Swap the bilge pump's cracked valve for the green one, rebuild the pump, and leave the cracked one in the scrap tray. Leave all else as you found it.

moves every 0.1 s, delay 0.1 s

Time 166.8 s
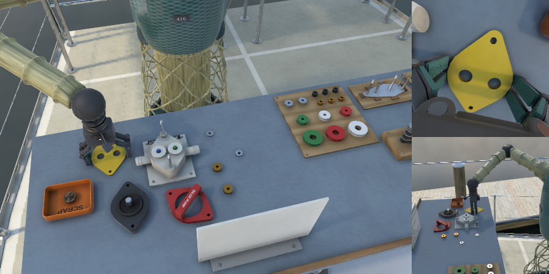C552 R424719402500600500403500477112e327622461

R501501500
R501500500500500500460
R500500500500500500460
R500500500500500500460
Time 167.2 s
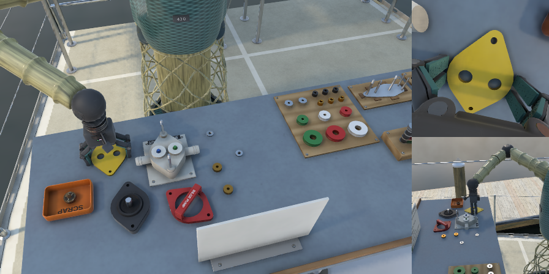C552 R424718401500600500403500477106e327621461

R501503500500500500490
R501502500500500500490
R501502500500500500490
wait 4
R501501500
R501498500
R501490500
R503480500e497495504
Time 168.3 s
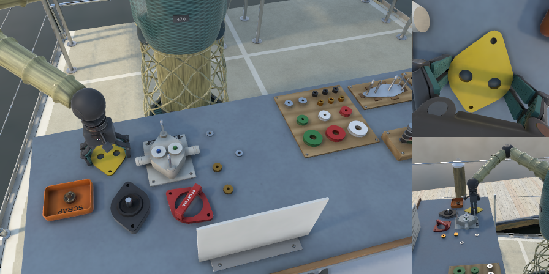C552 R424718401500600500403500477106e327621461

R508468500e501490502
R514459499e507484498
R524456499
R534457498
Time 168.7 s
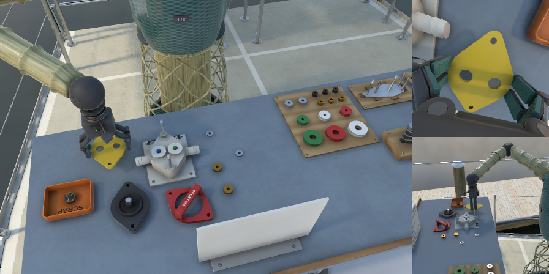C552 R428703401500600500403500477106e330614461

R540462497
R546465496
R550471497
R551477496
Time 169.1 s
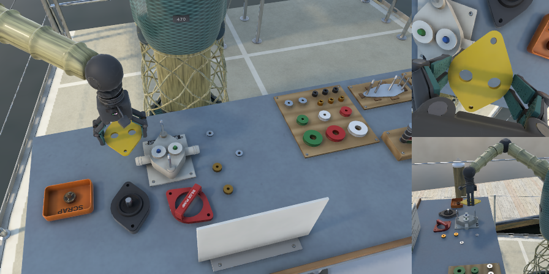C552 R447687399500600500403500477106e344604452

R549485497
R545492497e535494480
R533501497
R521507498
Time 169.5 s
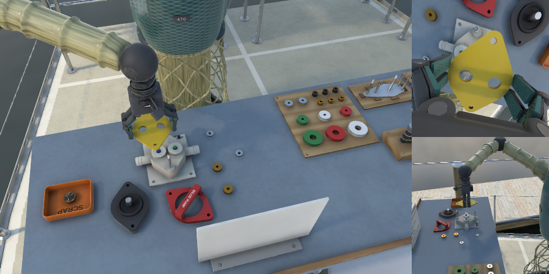C552 R467681398500600500403500477106e360600443

R510506499
R504504501
R501502501
hold
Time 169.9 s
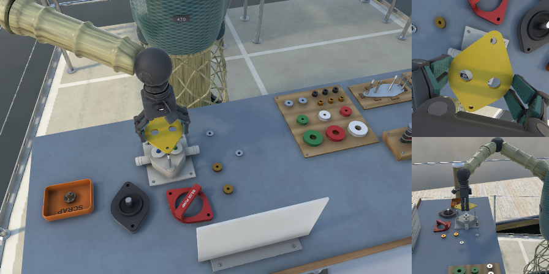C552 R471684397500600500403500477106e362601441

hold
hold
R500501500
R500503500
R500507500
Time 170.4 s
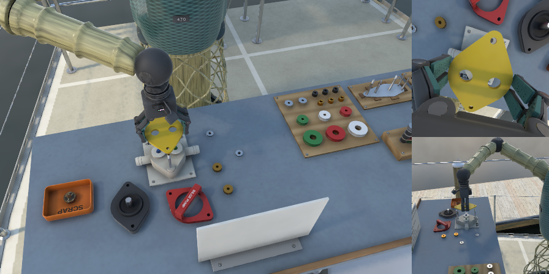C552 R471684397500600500403500477106e362601441

R500510500
R501511500
R501510500
R500507500
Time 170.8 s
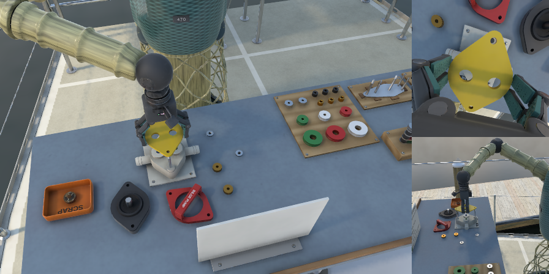C552 R471689397500600500403500477106e362603440

R500504501
hold
R500500500
hold
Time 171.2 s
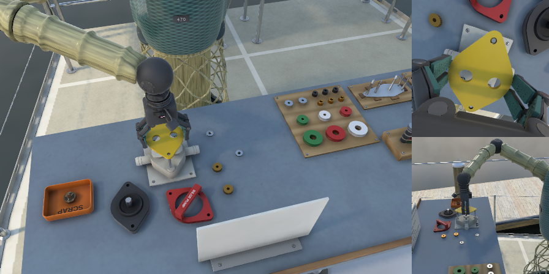C552 R471690397500600500403500477106e362604440

R500500500
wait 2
R500501500
R500503500
R500506500
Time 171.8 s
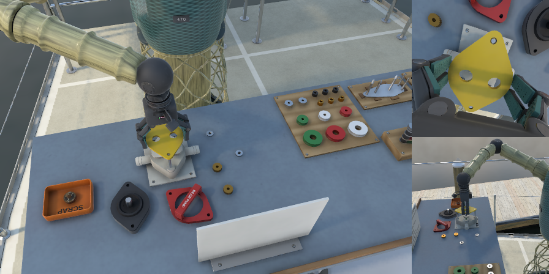C552 R471691397500600500403500477106e362604440

R501509500
R501507500
R501504500
hold
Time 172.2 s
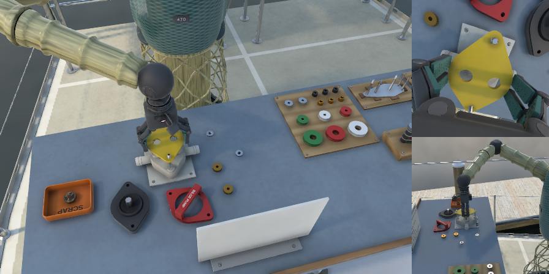C552 R471694397500600500403500477106e363606439

R500500501
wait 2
R500501500
R501503500
R501508500
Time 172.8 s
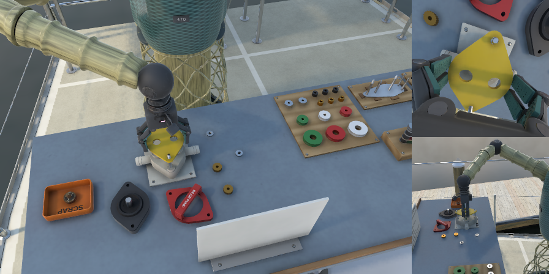C552 R471695397500600500403500477106e363606439

R500513500
R500516500
R500516500
R500513500
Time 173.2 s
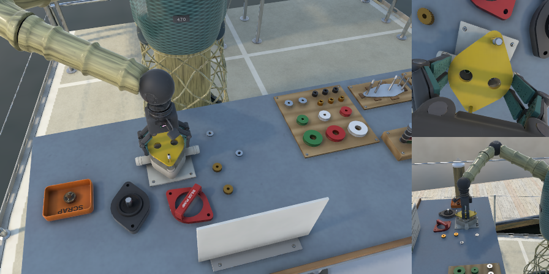C552 R471701397500600500403500477106e363609437

R500509501
R500505501
R501503500
R501501500
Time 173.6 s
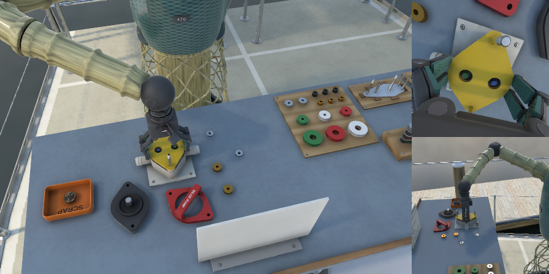C552 R471705397500600500403500477106e364610437

hold
hold
R500501500500500500510
hold
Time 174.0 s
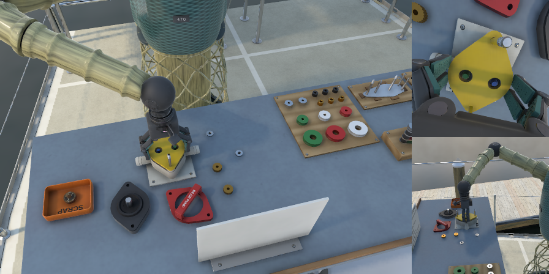C552 R471705397500600500403500477108e364610437

hold
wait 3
R500498500
R500495500
R500487500
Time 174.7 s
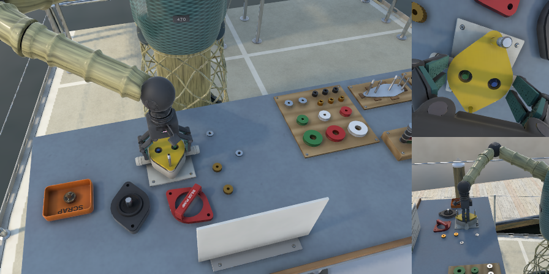C552 R471705397500600500403500477112e364610437

R499480497
R494472488
R488468478
R481471466
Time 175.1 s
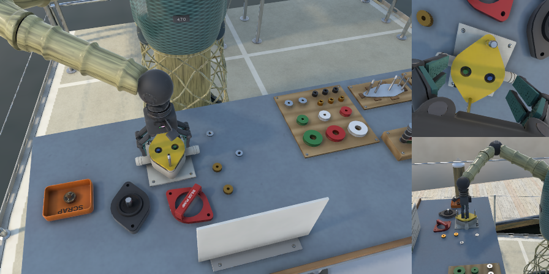C552 R469695393500600500403500477112e362606440

R476478457
R474488453
R473497451
R474510452
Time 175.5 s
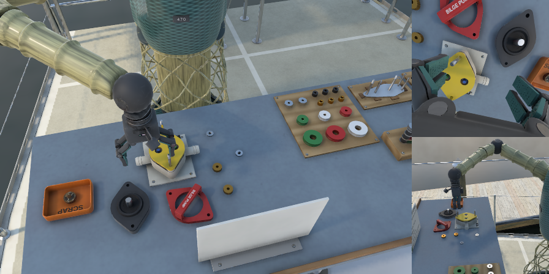C552 R458687375501600501403501477112e360607440

R477521457499501501500
R482531467
R488535477
R494532488
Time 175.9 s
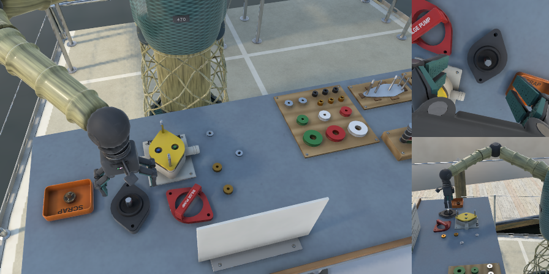C552 R449697358500600501403500477112e362614436

R498525496
R501515500
R501507500
hold
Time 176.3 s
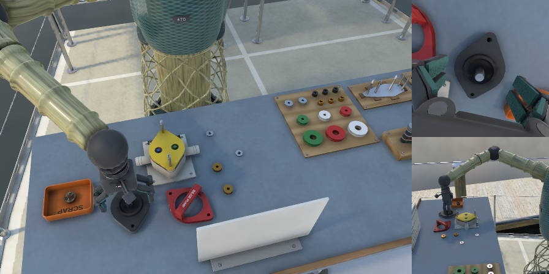C552 R448706356500600500403500477112e363618435

hold
hold
R501501501
R501504501
R500509500
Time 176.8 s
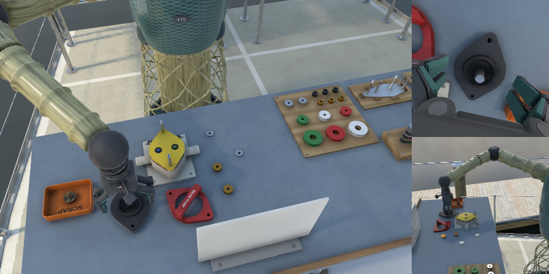C552 R448707356500600500403500478112e363618435

R500514500500500499500
R501517500
R500517500
R501514500
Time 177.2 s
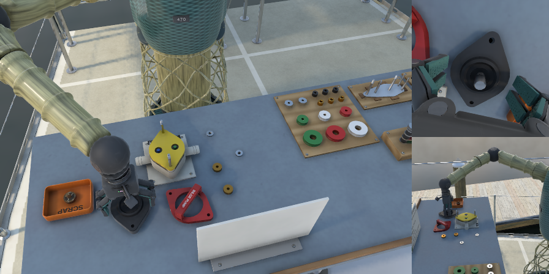C552 R448713356501600500403501477112e363621434

R500511501e500509498
R500506501
R500503500
hold
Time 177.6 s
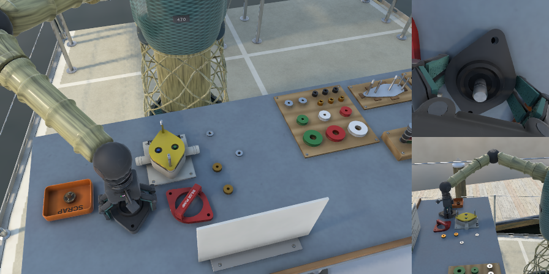C552 R448717356500600500403500477112e363624434

hold
R500500501500500500460
R500500500500500500460
R500500500500500500460
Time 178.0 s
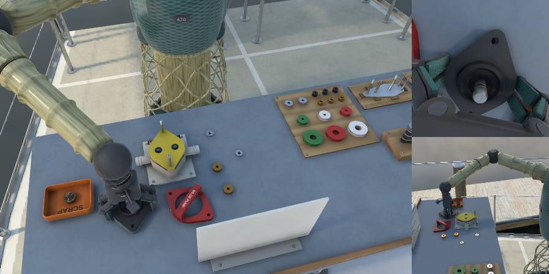C552 R448717356501600500403500477109e363624434

R501500500500500500490
R501500501500500500490
R500500501500500500490
R500500500
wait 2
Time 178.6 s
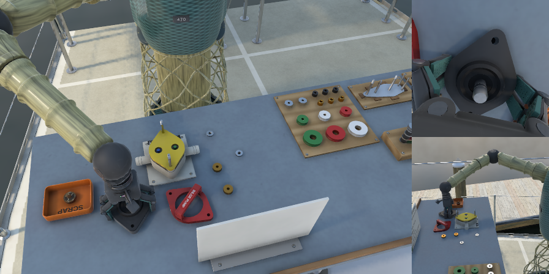C552 R448717356501600500403501477106e363624434

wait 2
R500498500
R500495500
R501487501
R502478503
R505467507
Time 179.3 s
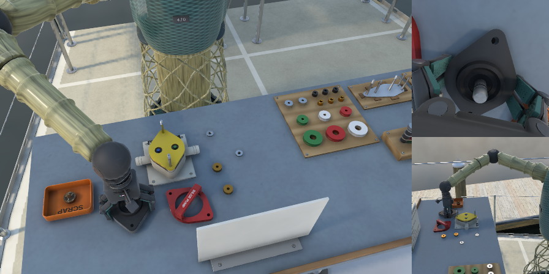C552 R448714356501600500403501478106e362622435

R508459513
R512456521
R516457530
R520461536
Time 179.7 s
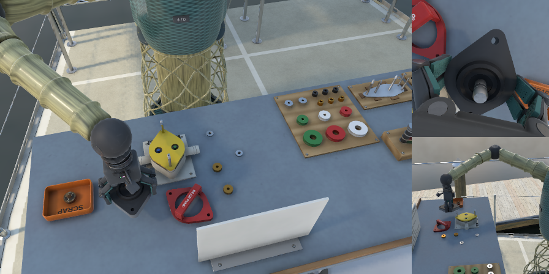C552 R452697363501600499403501478106e360612438

R523465540
R524471544
R525477546
R524485544501499500500
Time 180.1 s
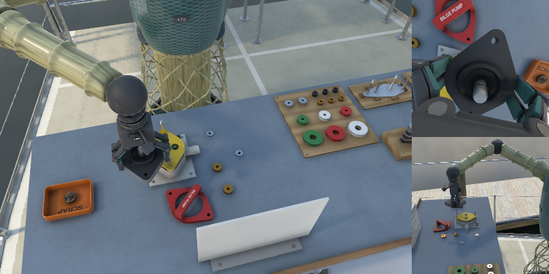C552 R462683381501600499403500478106e360603442

R522492539
R517501530501500500500
R512506520
R506507510
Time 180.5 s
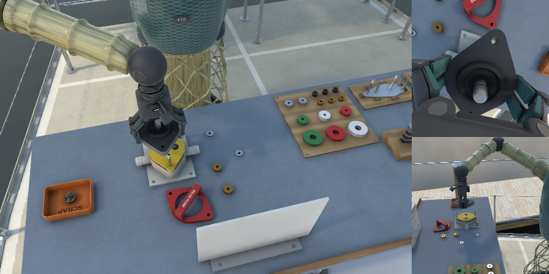C552 R470681396500600500403500477106e362600442

R502504504
R501502501
hold
hold
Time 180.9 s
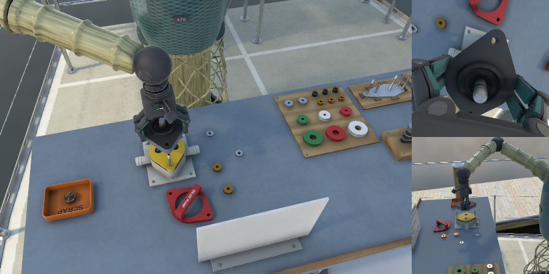C552 R471683397500600500403501477106e362600442

hold
R500500501
R500502501
R500506500
R501510500
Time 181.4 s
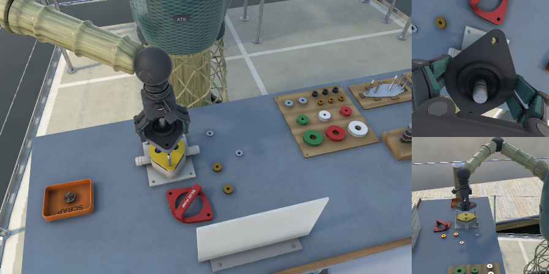C552 R471684397500600500403500477106e362601441

R501512500
R501511500
R500507500
R500503501
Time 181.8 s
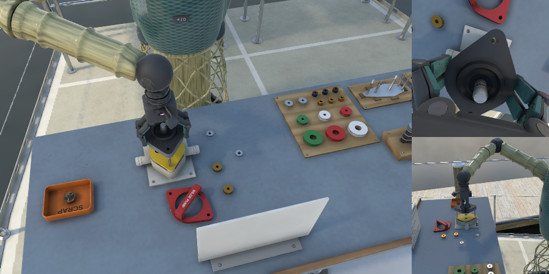C552 R472689397500600500403500477106e362603440

hold
R500499500
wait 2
R500500500
R501502500
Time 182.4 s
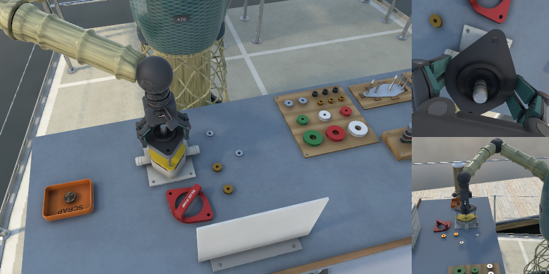C552 R471690397500600500403500477106e362603440

R501506500
R500509501
R500507501
R500504500
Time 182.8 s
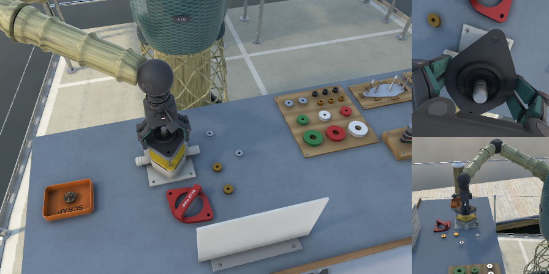C552 R471693397500600500403500477106e363604439

hold
hold
hold
R501500501
R501503501
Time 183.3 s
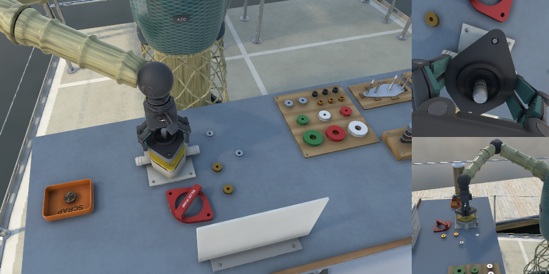C552 R471693397500600500403500477106e363605439

R500507500
R500510500
R500508500
R500504500
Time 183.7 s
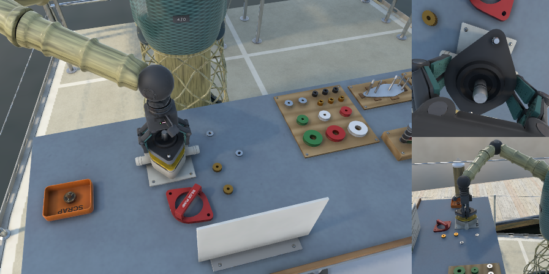C552 R471697397500600500403500477106e363606439

hold
hold
hold
R501501501
R501502501
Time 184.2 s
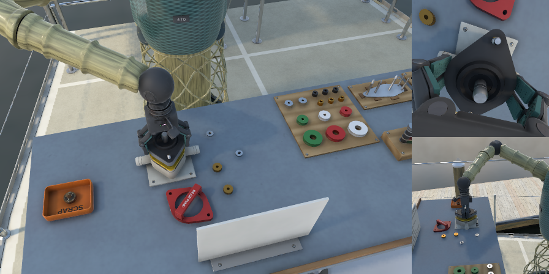C552 R471698397500600500403500477106e363607438

R500504500
R500506500
R500507500
R501507500
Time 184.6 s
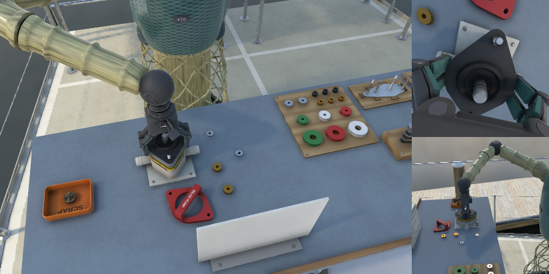C552 R471700397500600500403500477106e363608438

R501504501
R500502501
hold
R500500500
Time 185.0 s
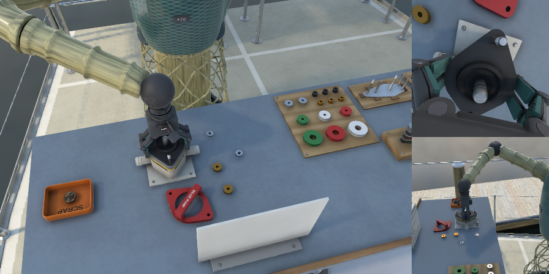C552 R471702397501600500403501477106e363609438

hold
hold
R500501500499500500510
hold
hold
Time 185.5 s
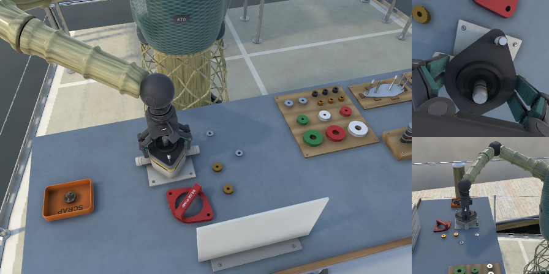C552 R471703397501600500403501477112e363609438

hold
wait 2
R501498500e497503500
R501495500
R500490500
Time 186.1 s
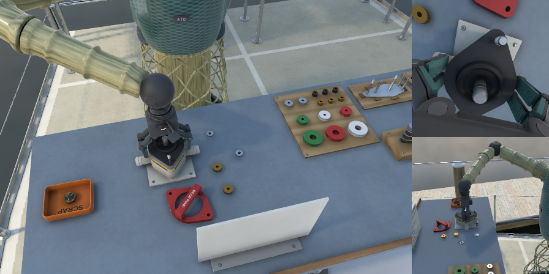C552 R472702397501600500403501477112e363609438

R500483500500501500496
R502475496500503500500
R505471490500506500482
R511472478501512500500
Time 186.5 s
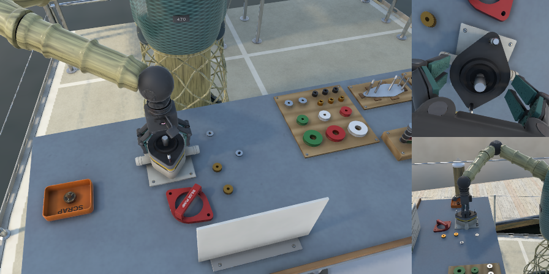C552 R472693396501600499402501480105e364604439

R516477467501519500477
R520484458500524501500
R522491452500527501473
R522499451500528500500
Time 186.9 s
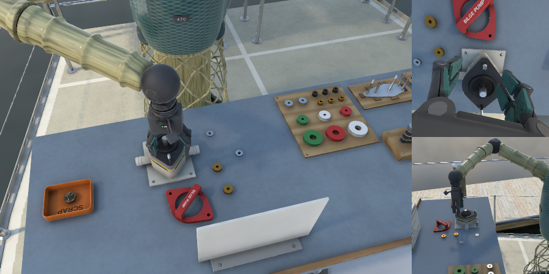C552 R479684380500600500401500511072e377601434

R521508453499527500480
R518517460499523500500
R514523469499518500500
R508524482499511500500
